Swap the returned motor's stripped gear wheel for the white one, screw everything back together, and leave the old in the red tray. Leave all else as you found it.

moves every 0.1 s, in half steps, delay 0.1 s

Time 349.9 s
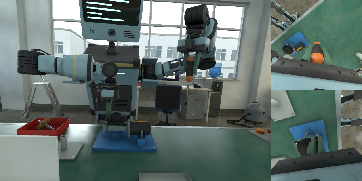C509 R473553405500600500496500600008e397495391 L558498392500600500572500431029e600478447

R499502502
R499504502
hold
R498502501
hold
R495502503
R493504502
R495504505
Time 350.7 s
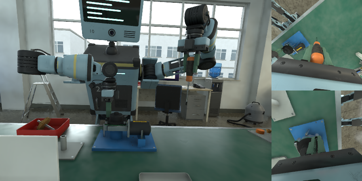C509 R473553405501600500497500600008e396494391 L558498392500600500572500431029e600478447

R495502505
R500500500500500500500
hold
hold
hold
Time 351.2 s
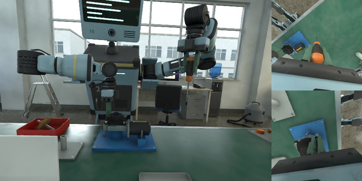C509 R472553405501600500497500600008e396495391 L558498392500600500572500431029e600478447

hold
R498500499500500500510
R498500499500500500508
hold
hold
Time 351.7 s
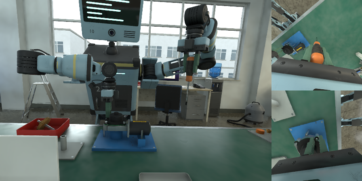C509 R472553405501600500497500600016e396495391 L558498392500600500572500431029e600478447

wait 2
R500464500
R496428499
R472416490
R443422481 L493500502500494500500
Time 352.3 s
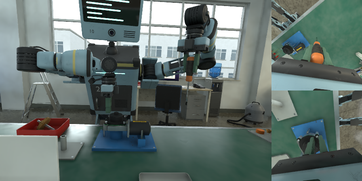C509 R471543405501600499496501600016e393488392 L558498392500600500572500431029e600478447

R412446473 L461498506500468500500
R393472467500500500503 L427498512501438498500e484474483
R395490466 L409498517501424498500e476460481
R405498469 L406498519502418501500
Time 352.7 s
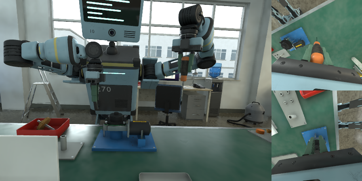C509 R452533398501600499497501600019e372487397 L548498394500600500590500456029e597473444

R412502473501500502500 L408498519502416501500e467456477
R410500472e421506541 L404498518500412500500e461448477
R407500469e421506547 L400498519500412500500e452442477
R403500468 L397498520500410500500e445436479
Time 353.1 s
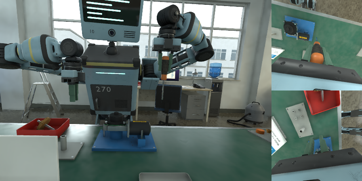C509 R434533393501600500497500600019e358489404 L530498398500600500599500510029e591466440

R403500468 L395500520500408500500e437436481
R409500470 L395506520500406500500e430438482
R424500476 L393518519499404502500e424442482
R441500480 L402530517499412502500e427456479
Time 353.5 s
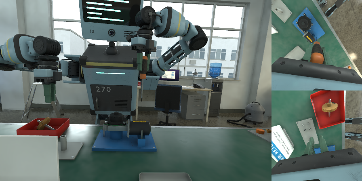C509 R411533385501600500497500600019e341492417 L504499403501600500564499577029e572448434

R470500490 L432548513500438500500e453492467
L464552505500466500500e479520461
L487532501499486502500e496522474
R502500501 Le502510492
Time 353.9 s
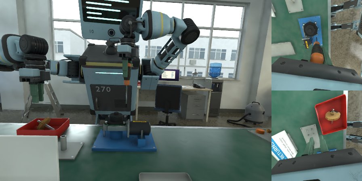C509 R405533383500600500497500600019e339492419 L491509406500600500529500596029e565449428

hold
L500500500
hold
hold
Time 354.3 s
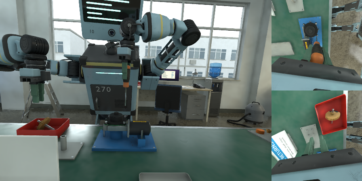C509 R405533384500600500497500600019e339492419 L491509406500600500528500596029e566449428

hold
hold
L499514504e503512490
L498530506
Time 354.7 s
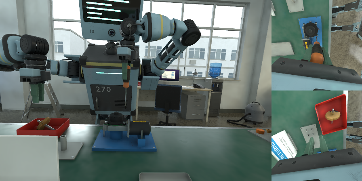C509 R405533384500600500497500600019e339492419 L491510406500600500528500596029e566450427

L499532504
L500526500
R500500500 L500522500
L500516500
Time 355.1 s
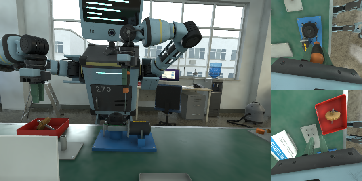C509 R405533383500600500497500600019e339492419 L491516407500600500528500596029e566453425

L500512500
L500510500500506500500
L500506500500546500500
L502504501500590500500e507528483
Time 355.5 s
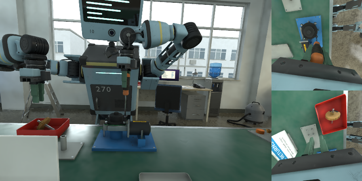C509 R405533384500600500497500600019e339492419 L491518407500600500542500591029e566455423

L502504501502610501500
L504504501502614501500
L504504499502616501500e507534481
L504504499500616500500
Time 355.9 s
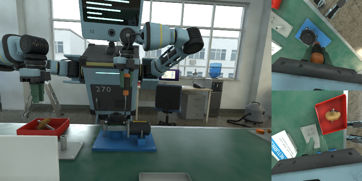C509 R405533383500600500497500600019e339492419 L492518407499600500592501540029e568461420

L502502499501614498500
L502502499501614498500e498530483
L503504497501614498500
L504504499501612498500
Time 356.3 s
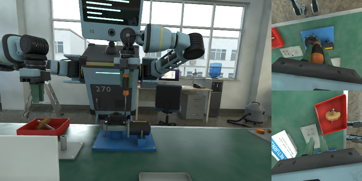C509 R405533383500600500497500600019e339492419 L492518406499600500585501447029e569469416

L503504497501614498500e498528485
L503504497499608498500
L502504499499582498500
L502504499499554498500
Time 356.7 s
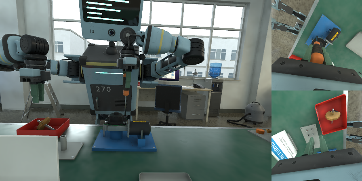C509 R405533384500600500497500600019e339492419 L492518406499600501531501405029e569474413

L502504499499540498500
L503504497499538498500e497502497
L503504497499536498500
L503504497499542498500
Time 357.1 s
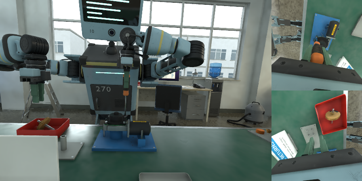C509 R405533384500600500497500600019e339492419 L492518406499600501496501400029e568477412

L501504498499568498500
L501504498499592498500
L501504498499578498500e492514492
L501504498498554499500
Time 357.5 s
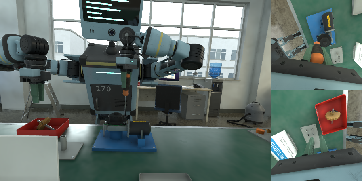C509 R405533383500600500497500600019e339492419 L492518406499600501448500414029e567480410

L501504498498540499500
L501504498498538499500
L501504498498538499500
L501504498498542499500
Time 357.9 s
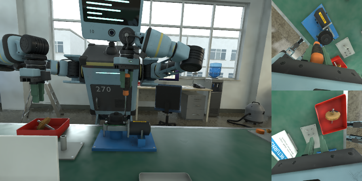C509 R405533384500600500497500600019e339492419 L492518406499600501424500435029e567483409

L501504498498568499500e495512495
L499504498498596499500
L499504498500610500500
L498504499500614500500e490526489
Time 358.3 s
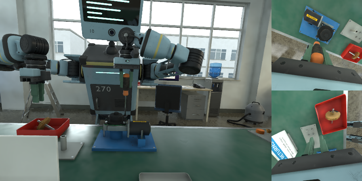C509 R405533384500600500497500600019e339492419 L491518406500600501400500498029e565488407

L499504502500614500500
L499502502499600502500
L500496500500530500500
L501490498500454500500
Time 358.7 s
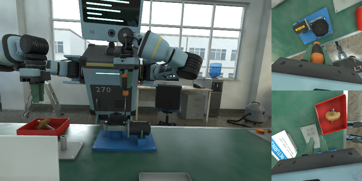C509 R405533383500600500497500600019e339493419 L491518406500600500418500557029e563491406

L501490498498410499500
L502494499499390498500
L502500499501384498500
L502500499498382499500
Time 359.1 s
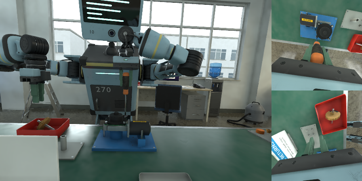C509 R405533383500600500497500600019e339492419 L491516405500600500400500492029e564488407

L502500501498382499500
L502500501500382500500e511470513
L502500501500382500500
L502500501501382498500
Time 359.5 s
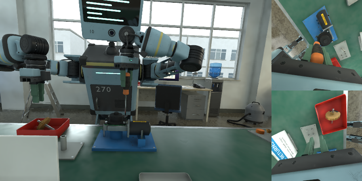C509 R406533383500600500497500600019e339492419 L492517405500600500443500418029e566482409

L501500502501382498500e507468514
L501498502498382499500
L501498502498382499500
L501500502500384500500e504470516
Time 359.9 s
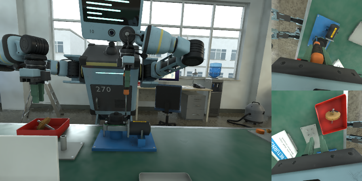C509 R405533384500600500497500600019e339492419 L492517406500600500538500408029e568474413

L499500502500382500500
L499500502500382500500
L499500502500384500500e500470515
L497500503500384500500
